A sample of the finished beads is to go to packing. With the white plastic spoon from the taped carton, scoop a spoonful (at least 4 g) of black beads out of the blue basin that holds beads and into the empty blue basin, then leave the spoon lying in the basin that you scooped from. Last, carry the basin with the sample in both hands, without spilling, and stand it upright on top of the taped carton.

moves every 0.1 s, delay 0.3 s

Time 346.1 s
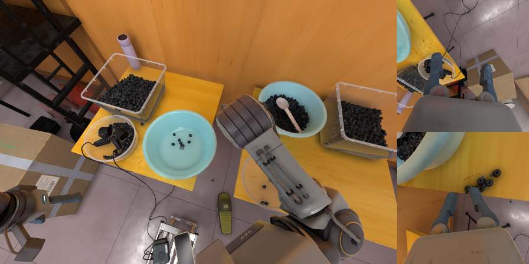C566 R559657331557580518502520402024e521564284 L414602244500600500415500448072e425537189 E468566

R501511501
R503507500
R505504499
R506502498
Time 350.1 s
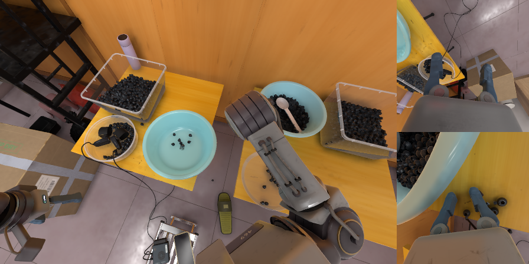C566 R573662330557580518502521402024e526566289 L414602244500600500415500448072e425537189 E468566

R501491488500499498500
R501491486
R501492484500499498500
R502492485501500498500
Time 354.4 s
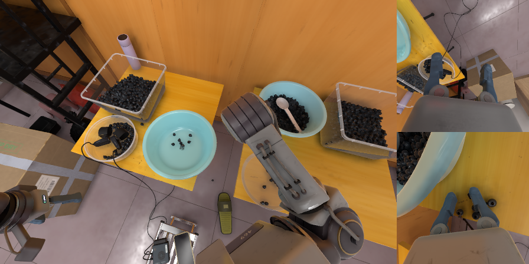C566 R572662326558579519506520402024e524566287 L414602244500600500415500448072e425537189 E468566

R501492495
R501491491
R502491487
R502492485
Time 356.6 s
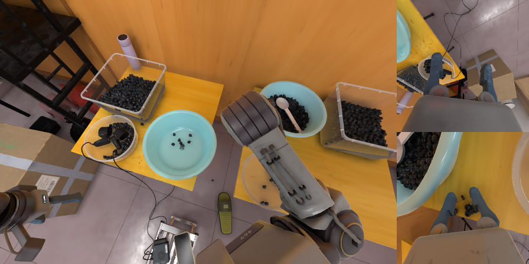C566 R573657321558579519506520402024e523560284 L414602244500600500415500448072e425537189 E468566

R499502515
R499503516
R499504514
R499506511
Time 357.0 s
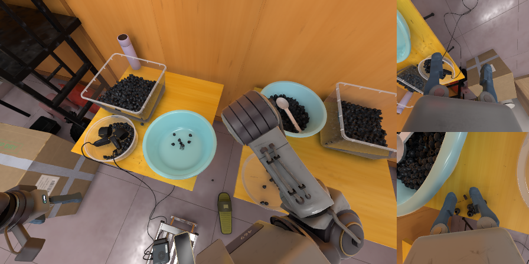C566 R573657323558579519506520402024e524562285 L414602244500600500415500448072e425537189 E468566

R499506507
R499507504
R500506501
R500504501500500501500
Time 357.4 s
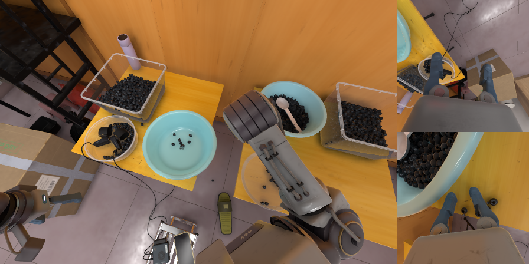C566 R573658328558579519506520402024e525564287 L414602244500600500415500448072e425537189 E468566

hold
R500501500
hold
hold
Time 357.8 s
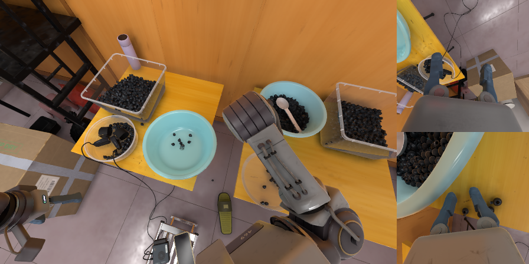C566 R573660328558580519506520402024e525565288 L414602244500600500415500448072e425537189 E468566

hold
hold
hold
hold
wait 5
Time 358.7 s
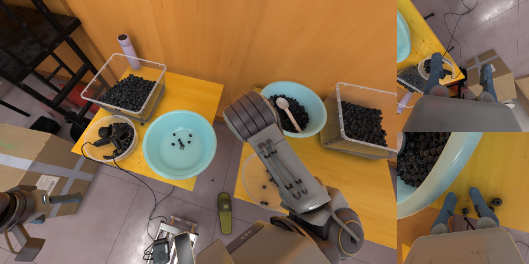C566 R573660328557580519505520402024e525565288 L414602244500600500415500448072e425537189 E468566

R500501500
R500502500
R500503500
R500503500
R500503499500500499500
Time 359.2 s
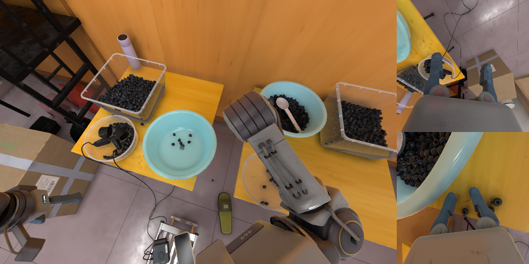C566 R573660328557580519505520402024e525565288 L414602244500600500415500448072e425537189 E468566

R501502498
hold
R501502496
R502501496
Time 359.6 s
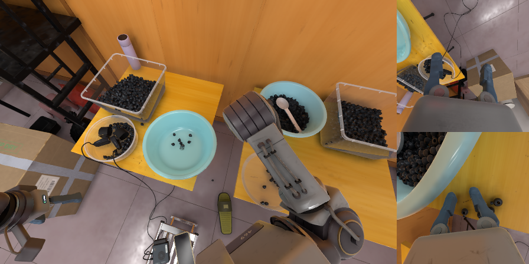C566 R573661328558579519506520402024e525566288 L414602244500600500415500448072e425537189 E468566

R502501495
R502500495
R502499495
R502496495
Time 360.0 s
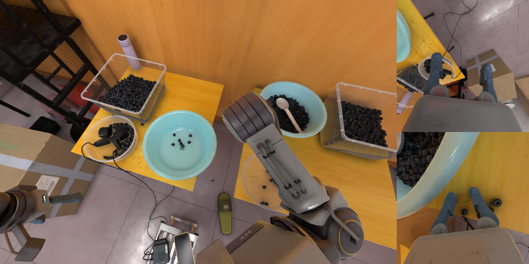C566 R573661328558579519506520402024e525566288 L414602244500600500415500448072e425537188 E468566

R501493493
R500491491
R499491488
R500491485
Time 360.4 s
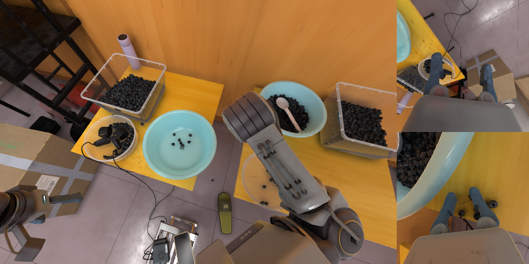C566 R573660326558579519506519402024e524565287 L414602244500600500415500448072e425537189 E468566

R500493487
R500495490500500500500
hold
R500499497
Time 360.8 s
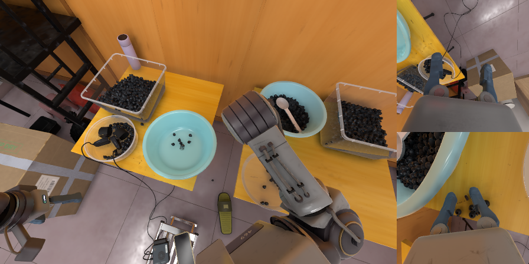C566 R573657322558579519506520402024e523561285 L414602244500600500415500448072e425537189 E468566

hold
R500500499
hold
hold
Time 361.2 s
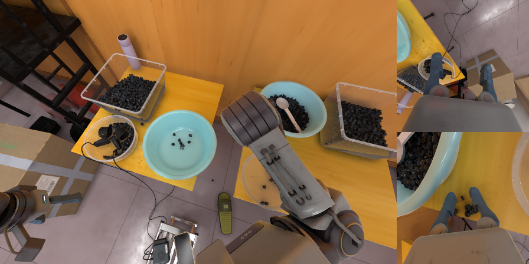C566 R573656320558579519506520402024e523560284 L414602244500600500415500448072e425537189 E468566

hold
hold
hold
hold
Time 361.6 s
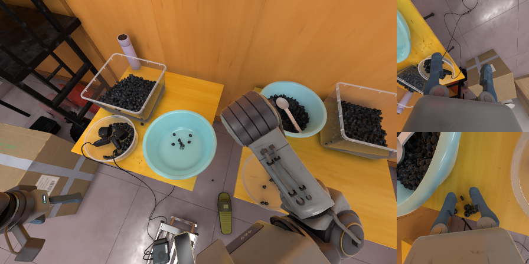C566 R573656320558579519506520402024e523560284 L414602244500600500415500448072e425537189 E468566

hold
hold
hold
R500500503
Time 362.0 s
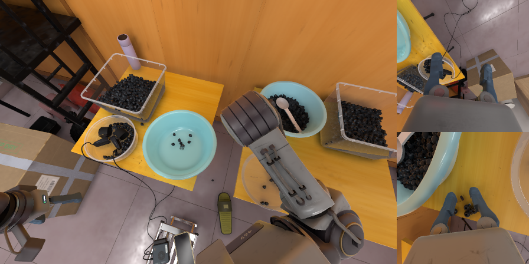C566 R573656320558579519506520402024e523560284 L414602244500600500415500448072e425537189 E468566

R499501507
R498502514
R497503519
R497505521
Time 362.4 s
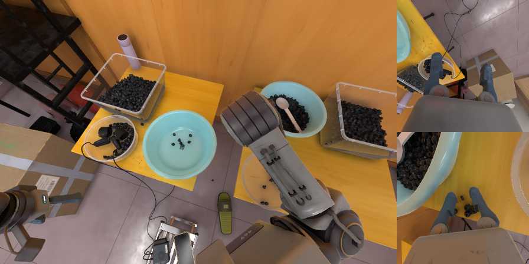C566 R573657321558579519506520402024e523561284 L414602244500600500415500448072e425537189 E468566

R498507520
R498509515
R498509510
R499508505
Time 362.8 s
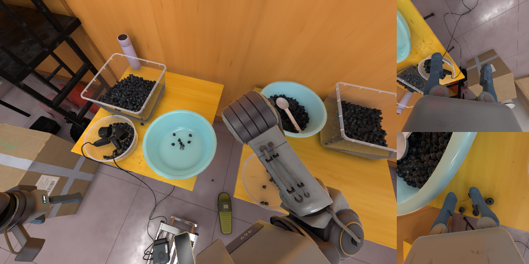C566 R572658327558579519506519402024e524563286 L414602244500600500415500448072e425537189 E468566

R499506502
R500504501
R500503500
hold
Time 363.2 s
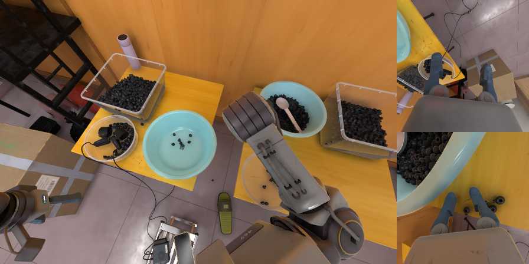C566 R572661330558579519506520402024e525566288 L414602244500600500415500448072e425537189 E468566

hold
hold
R501501498
R501501497
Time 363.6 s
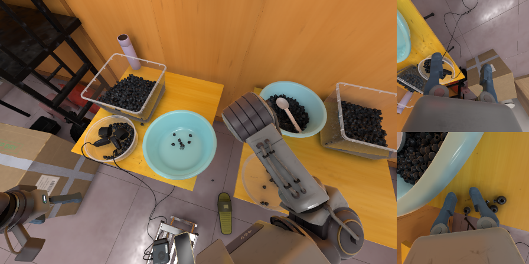C566 R572661330558579519506520402024e525567288 L414602244500600500415500448072e425537189 E468566

R501501496
R502501496
R502500495
R502500494
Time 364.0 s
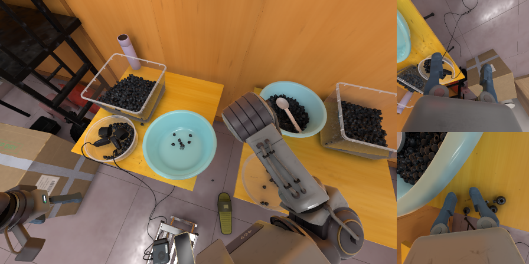C566 R572661329558579519506520402024e525566288 L414602244500600500415500448072e425537189 E468566

R502500494
R503499493
R503497492
R503493491
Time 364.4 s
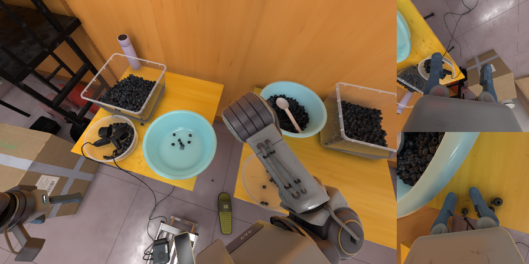C566 R573661328558579519506520402024e524566288 L414602244500600500415500448072e425537189 E468566

R503490489
R501488487
R500488486
R499489487
